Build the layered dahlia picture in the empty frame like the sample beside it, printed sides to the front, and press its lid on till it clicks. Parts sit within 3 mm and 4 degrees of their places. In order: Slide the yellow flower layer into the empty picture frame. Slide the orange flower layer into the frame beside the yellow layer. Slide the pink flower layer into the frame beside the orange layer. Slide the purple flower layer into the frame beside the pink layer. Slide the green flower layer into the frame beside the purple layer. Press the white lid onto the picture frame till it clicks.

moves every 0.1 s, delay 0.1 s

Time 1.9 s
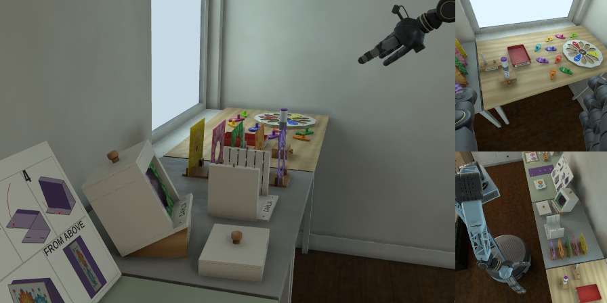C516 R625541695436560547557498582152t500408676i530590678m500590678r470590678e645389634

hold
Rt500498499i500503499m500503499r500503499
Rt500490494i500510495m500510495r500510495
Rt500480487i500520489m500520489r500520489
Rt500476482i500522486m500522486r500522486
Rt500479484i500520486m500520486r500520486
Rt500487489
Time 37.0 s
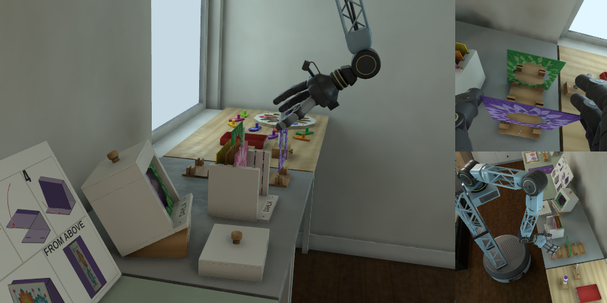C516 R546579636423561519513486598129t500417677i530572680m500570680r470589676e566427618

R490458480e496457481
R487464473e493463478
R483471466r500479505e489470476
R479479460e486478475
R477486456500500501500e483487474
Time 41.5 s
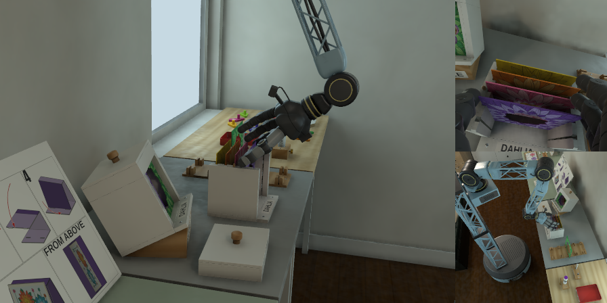C516 R519591579422560518512486598134t500414675i530573680m500571680r470590676e535441584

Rt500493500i500513499m500519498r500506499
Rt500496500i500514497m500522496
Rt500496500m500514497r500500499
Ri500506498m500504499r500499501
R500497500m500499500r500498501
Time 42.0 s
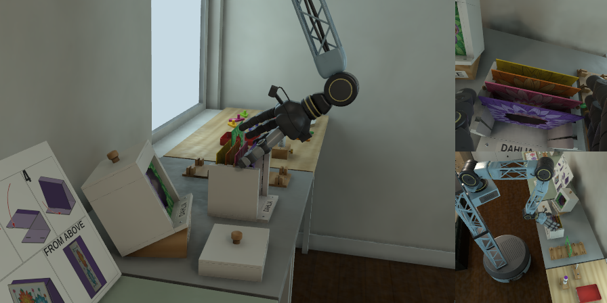C516 R519592579422560518512486598152t500407675i530589678m500594677r470596675e535441584

R500488500r500497502
R499480505500500499500
R498476519
R498479533499500499500
R497488543499500499500
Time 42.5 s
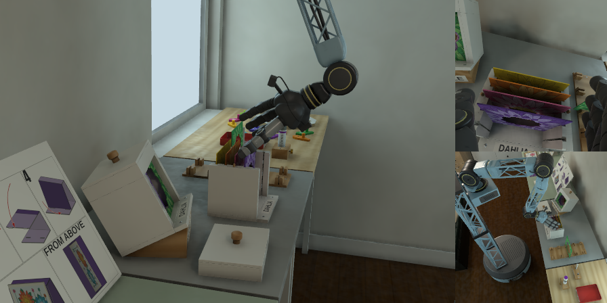C516 R518584583423561518512486598152t500405675i530592677m500592677r470593677e537432585

R497496549e514487518
R496499549500500499500e514490518
R497499549e515492519
R497499550e513493516
R497499550500500499500
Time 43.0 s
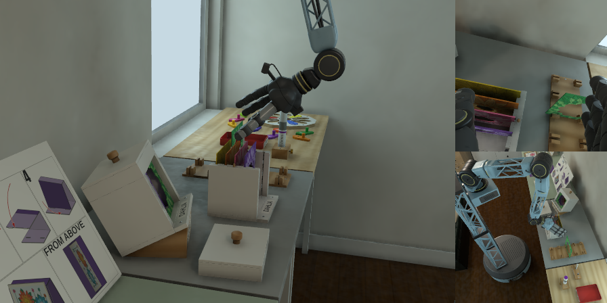C516 R516581608424562517511487598152t500405675i530592677m500592677r470593677e545424596

R496498549
R497498549500501499500
R498499548
R497500544500500499500e511501513
R498505532500500499500
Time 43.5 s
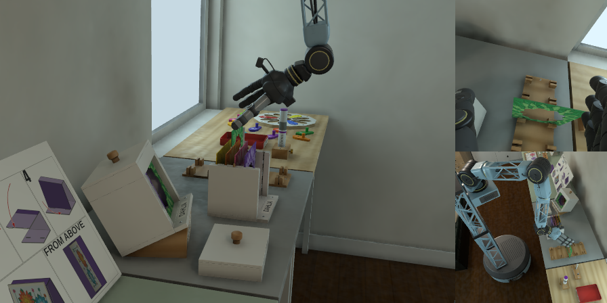C516 R514581636425563517511487599152t500405675i530592677m500592677r470593677e554423606

R498508518
R500505507
hold
hold
hold
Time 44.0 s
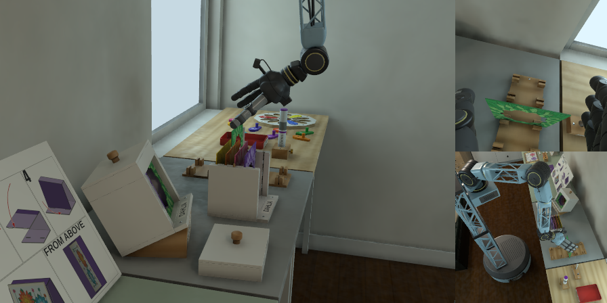C516 R513583645425564517511487599152t500405675i530592677m500592677r470593677e556426609

R496506501
R494512501500501500500
R494515501
R496514501t500504501i500498501m500498501r500497501
R499514500t500507501i500495501m500495501r500494501
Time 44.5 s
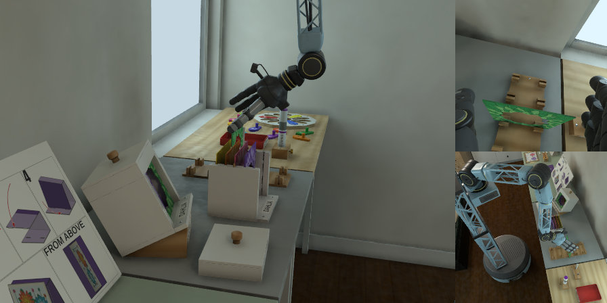C516 R511587646425564517512487598152t500405675i530592677m500592677r470593677e555430609

R500512499t500510501i500492501m500491501r500491501
R500507499t500509499i500490500m500489500r500489500
Rt500505500i500496500m500495500r500501500
R500500500t500496500i500496500m500496500r500501501
Rt500501502i500499500m500499500r500495502
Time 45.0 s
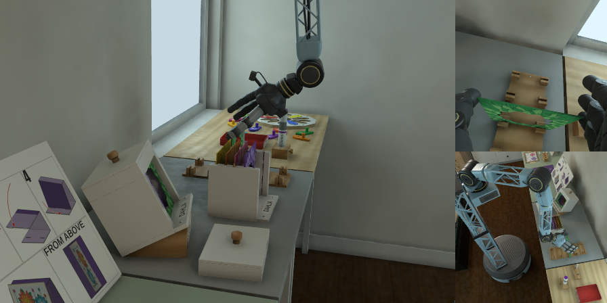C516 R511592645425564518512487598144t500414675i530582678m500581678r470587677e555435610

R500500500t500508503i500496501m500496501r500490502
R503500499501500502500t500516504i500494502m500494502r500488502
R506499498501500504500t500517504i500493502m500493502r500488502
R505496499r500486503
R501491500i500496501m500496501r500483504
